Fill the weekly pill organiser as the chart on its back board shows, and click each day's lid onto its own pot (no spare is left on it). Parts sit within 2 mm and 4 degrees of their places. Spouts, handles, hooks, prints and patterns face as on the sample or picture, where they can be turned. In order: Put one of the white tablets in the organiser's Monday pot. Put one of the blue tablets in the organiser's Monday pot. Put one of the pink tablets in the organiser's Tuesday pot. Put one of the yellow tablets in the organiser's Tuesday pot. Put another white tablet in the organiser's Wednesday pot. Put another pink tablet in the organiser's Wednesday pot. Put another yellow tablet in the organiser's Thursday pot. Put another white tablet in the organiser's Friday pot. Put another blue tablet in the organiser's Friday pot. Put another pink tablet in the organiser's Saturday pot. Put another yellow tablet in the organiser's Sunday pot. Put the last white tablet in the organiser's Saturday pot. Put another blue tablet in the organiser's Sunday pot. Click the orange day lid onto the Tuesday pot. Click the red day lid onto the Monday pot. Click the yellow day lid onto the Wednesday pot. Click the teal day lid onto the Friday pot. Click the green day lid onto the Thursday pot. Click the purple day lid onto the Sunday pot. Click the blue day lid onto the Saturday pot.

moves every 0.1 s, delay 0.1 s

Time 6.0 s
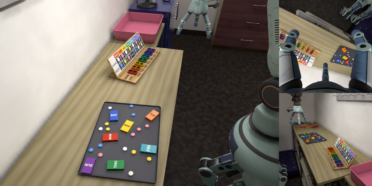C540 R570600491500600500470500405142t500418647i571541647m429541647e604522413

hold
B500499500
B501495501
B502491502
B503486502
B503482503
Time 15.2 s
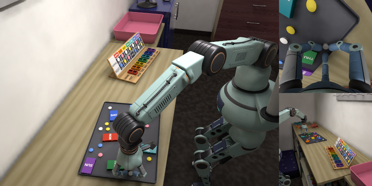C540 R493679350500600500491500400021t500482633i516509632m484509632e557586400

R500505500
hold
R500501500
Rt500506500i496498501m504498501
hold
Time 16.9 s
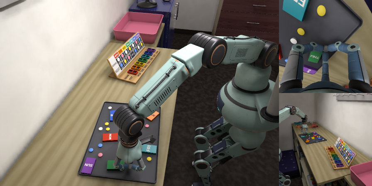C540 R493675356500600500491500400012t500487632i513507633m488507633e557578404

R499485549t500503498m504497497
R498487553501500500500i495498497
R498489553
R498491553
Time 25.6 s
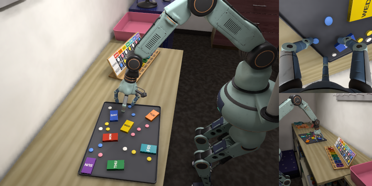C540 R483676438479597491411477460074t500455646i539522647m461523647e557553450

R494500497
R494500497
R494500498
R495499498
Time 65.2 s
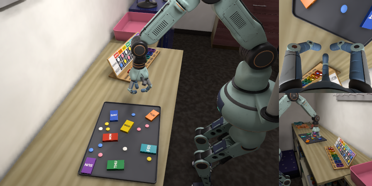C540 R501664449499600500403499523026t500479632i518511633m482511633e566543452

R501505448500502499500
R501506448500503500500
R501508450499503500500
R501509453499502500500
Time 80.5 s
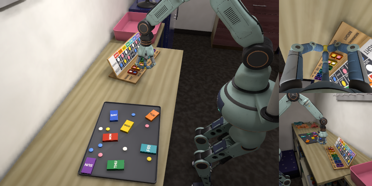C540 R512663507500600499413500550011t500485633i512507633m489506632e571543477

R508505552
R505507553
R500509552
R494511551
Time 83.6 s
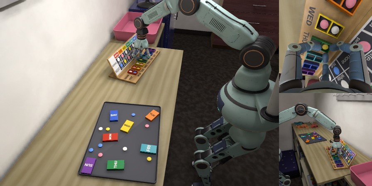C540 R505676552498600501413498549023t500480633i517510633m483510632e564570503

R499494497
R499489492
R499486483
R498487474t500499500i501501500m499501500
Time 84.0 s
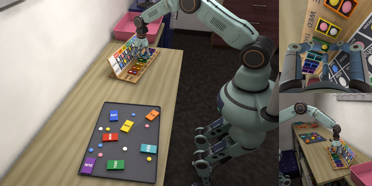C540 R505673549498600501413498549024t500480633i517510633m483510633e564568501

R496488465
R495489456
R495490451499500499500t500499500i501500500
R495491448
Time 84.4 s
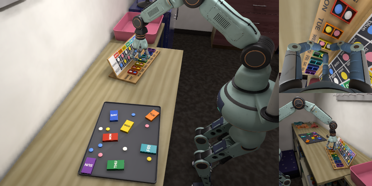C540 R503667533498600501413498549026t500479633i518511633m482511633e565559493

R495494448
R495495447
R495496447
R494497447
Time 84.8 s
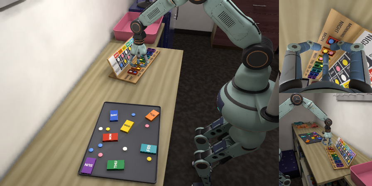C540 R501665509499600501413499549027t500479632i519511633m482511633e565551481

R494498447
R494498447
R495498447
R495499447
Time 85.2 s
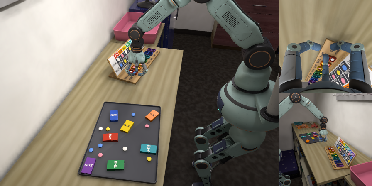C540 R498664486499600501413499549027t500479632i519511633m482511633e564547470

R495500447
R495500448
R494501446
R494501447
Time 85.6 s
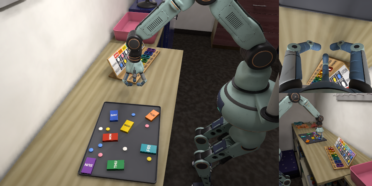C540 R496663462499600501413499549027t500479632i519511633m482511633e564545459

R495501447
R495502447499500500500
R495503447
R495503448
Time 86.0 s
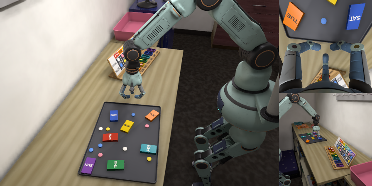C540 R493664439499600500413499549027t500479632i519511633m482511633e562547449

R494503446
R494504447
R495504447499500499500
R495505447
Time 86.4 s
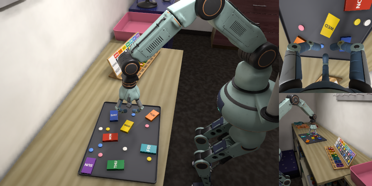C540 R491666416499600500413499549027t500479632i519511633m482511633e559552438

R495507447
R495507448
R495508452
R496509457
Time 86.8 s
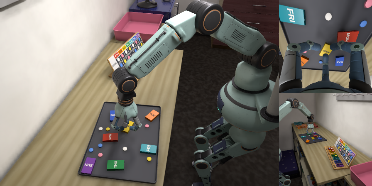C540 R488668393500600500413500549027t500479632i519511633m482511633e556560426

R497510466
R497510473
R498509483
R499508491
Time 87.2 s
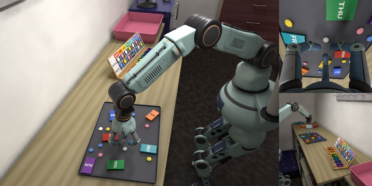C540 R487673379500600500413500549027t500479632i519511633m482511633e555570417

R500505497
R500502499
hold
hold
R499507501
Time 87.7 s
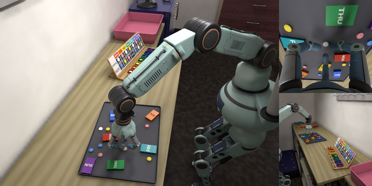C540 R487675377500600500413500549027t500479632i519511633m482511633e554572415

R499513501
R499514500
R500512500
R501510500
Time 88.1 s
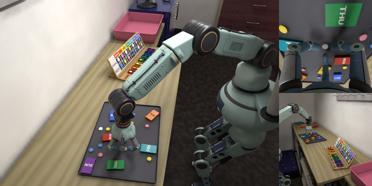C540 R486679377500600500413500549027t500479632i519511633m482511633e553575415

R500506500
hold
hold
Rt500505500i495497500m504497500
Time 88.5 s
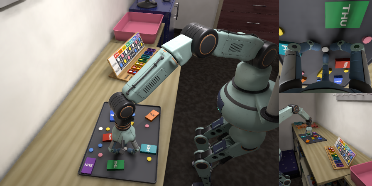C540 R486682377500600500413500549027t500479632i519511633m482511633e553576415

hold
Rt500505500m504497500
Rt500504500i495497500m504497500
Rt500503500i495497500m505498500
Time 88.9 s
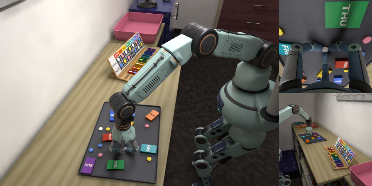C540 R486682377500600500413500549016t500484632i514508633m485508633e553576415

Rt500504500i495497500m505498500
Rt500500499i498499498m501500499
Rt500502498i496497496m504498497
Ri495497496m504497496
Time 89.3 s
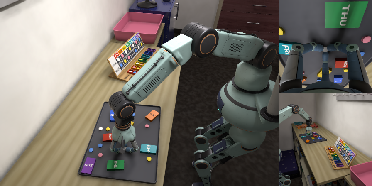C540 R486681377500600500413500549012t500486633i511507633m488507633e553576415

R500498501i496498497
R501493503
R502488508i497499498m503498498
R504485514t500502499i498499499m502499499
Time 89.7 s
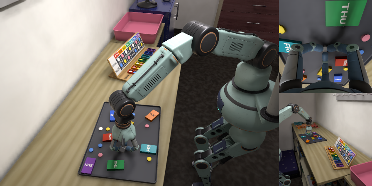C540 R487679378500600500413500549011t500485632i511506632m488507632e553575415

R507484523
R510484532
R512485541
R513485548
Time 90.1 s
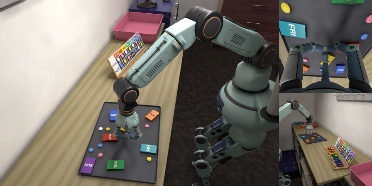C540 R490673390500600499413500549012t500485632i511506633m488507633e555565421

R514488551
R514490551m503498498
R514491551t500502498i497498498
R513493552m503497497
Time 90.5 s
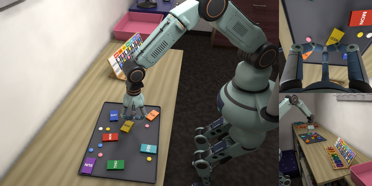C540 R497667412500600499413500549011t500485632i511506633m488507633e560552434

R513494552i498498498
R513494551t500502499i498499499m502498498
R513495552
R512496552
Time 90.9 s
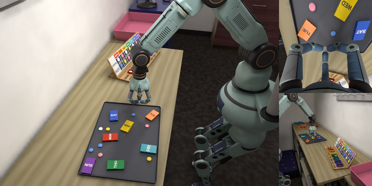C540 R503665435500600499413500549012t500485632i511506633m488506632e565544445

R512497554
R512498552
R512498553
R511498554501500500500
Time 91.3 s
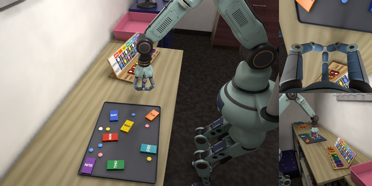C540 R508663458500600499413501549012t500485632i511506633m488506632e569540455

R511499553
R510499552
R509500552i499499499
R509500553
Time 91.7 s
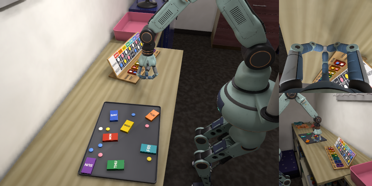C540 R513663482500600499413500549012t500485632i511506633m488506632e572538465

R509501554
R509502553
R507502553
R506502554
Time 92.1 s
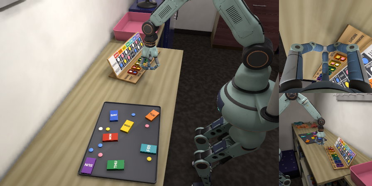C540 R517663505500600499413501549012t500485632i511506633m488506632e573540476

R506504554
R505505554
R502505553
R500506554
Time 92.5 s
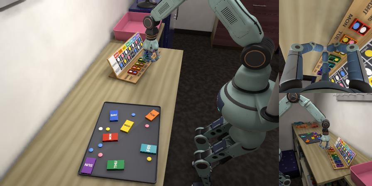C540 R519665529500600499413501549012t500485632i511506633m488506632e573546487

R498508552t500503498
R495510551
R490512546
R487512538
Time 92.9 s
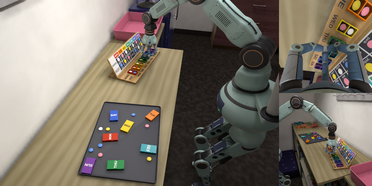C540 R518669552500600499413501549012t500485632i512506633m488506632e571557500

R486511527i497498498m503497498
R487509517
R489507510t500502499i499499499m502498499
R492505505
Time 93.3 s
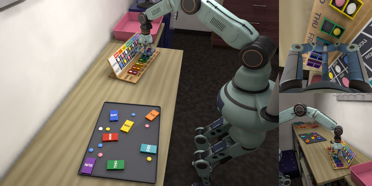C540 R512673563500600499413501549012t500485632i512506633m488506632e568571508

R496503503501500501500
R499501501
hold
hold
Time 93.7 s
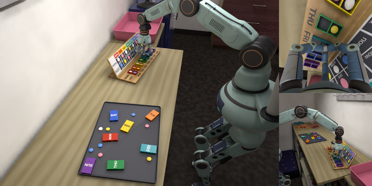C540 R511674564500600500413500549012t500486632i512506633m488506632e567574509

R500503499501500502500
R500506499502500503500
hold
hold
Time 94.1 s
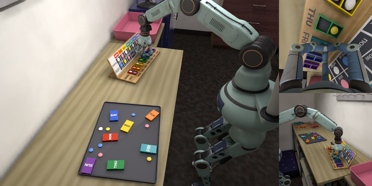C540 R511676563497600501413497549012t500486632i512506633m488506632e567573508

R500500500
hold
Rt500501499m502499499
Ri499500500m501500500
Rt500499500i501501500m499501500
Rt500496500i503502500m497502500
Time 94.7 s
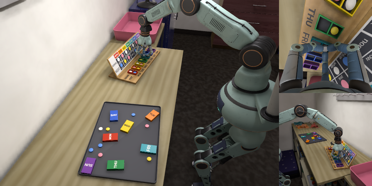C540 R511676563497600502413497549012t500486632i512506633m488506633e567572508

Rt500495501i505503500m495503500
Ri505503500
hold
Rt500499500m499501500
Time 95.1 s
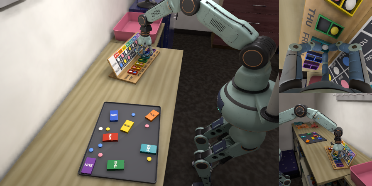C540 R511676563497600502413497549021t500481632i516509633m484508633e567572508

R500499499m500501500
R499494497
R497489492
R495487483499500501500
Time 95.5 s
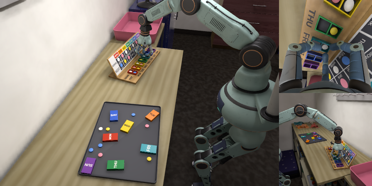C540 R510674563497600502413497549023t500480632i518510633m483510633e567572508

R493487474499499501500t500501500i499499499m501500499
R491487465i499499500m501500500
R489489457499499500500
R487491452499498500500i499500500
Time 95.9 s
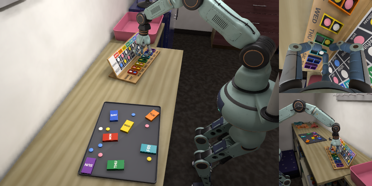C540 R507668550496600501412496548022t500481632i517509633m484510632e567564501

R486492450499498500500
R486494449499498500500
R486495448498498501500
R486496448
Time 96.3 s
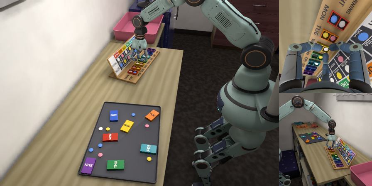C540 R500665527495600500411496546021t500481632i516510633m484510633e565556490

R486496449499499500500
R485497448499498500500
R486498448498498501500
R486499448498498501500
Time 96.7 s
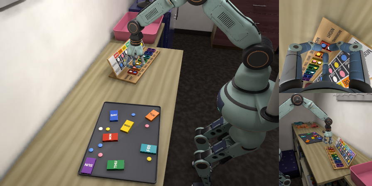C540 R494664504495600498410496544021t500481632i516510633m484510633e563552479

R486499450499498501500
R486499450499498501500
R486500447
R486500447499498500500
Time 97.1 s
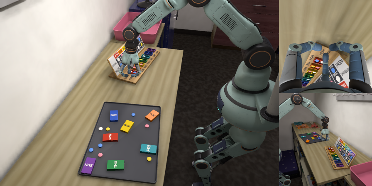C540 R488663482493600497409495541021t500481632i516510633m484510633e561550469

R486501448498498501500
R486501449498498501500
R486501449
R486502448499498501500
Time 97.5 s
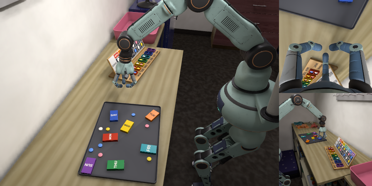C540 R481664459493600495408495539021t500481632i516510633m484510633e558552459

R486502448
R486503448499498501500
R486503448498498501500
R486504447498498501500
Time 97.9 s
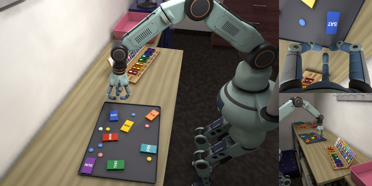C540 R475665436492600494407495536021t500481632i516510633m484510633e555556449

R486504448499498501500
R486504449499498501500
R486505448
R485506448499498501500
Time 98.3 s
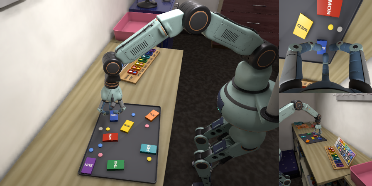C540 R469667413491599493406494534021t500481632i516510633m484510633e551565438

R486507450499498501500
R487508453499498501500
R489509459499499502500
R491510466499499501500
